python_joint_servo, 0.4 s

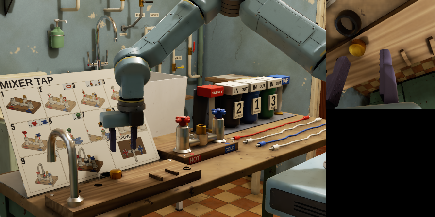R joints -8 51 43 96 -64 60 -103, 516 309 76, 5 -2 -100, -35 -94 1, 42. Torso joints 536. Base. Camera -324 1041 399, 69 -69 -20, -71 -71 0
arm.servo_j([-0.139, 0.896, 0.752, 1.680, -1.112, 1.039, -1.805])
arm.gripper.move(0.042)
torso.move(0.536)
base.move(0.000, 0.000, 0.000)

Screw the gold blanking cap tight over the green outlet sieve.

arm.servo_j([-0.190, 0.990, 0.761, 1.623, -1.125, 1.029, -1.754])
